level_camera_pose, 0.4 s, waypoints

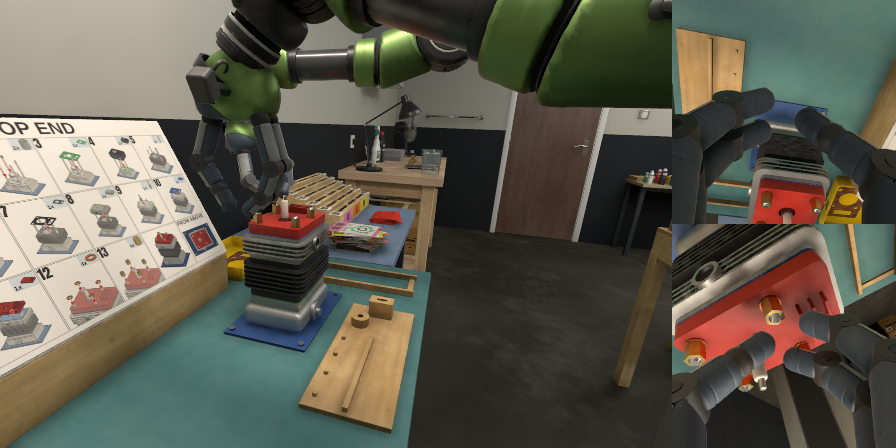R -102 124 629, 43 90 -7, 59 -22 78, 10, tips 0 -14 145, 12 18 147, -12 6 143. L -103 86 388, 0 100 0, -98 0 21, 14, tips 0 16 145, 12 -15 146, -12 -15 146. Base. Camera 354, 1 27 96, 100 -4 0
R474531407543590493559478578010t500500500i500500500m500500500 L474522347500600500402500521014t500500500i500500500m500500500 B500500500

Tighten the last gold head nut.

R475530407542588522498476597013t500499500i500497499m500509504
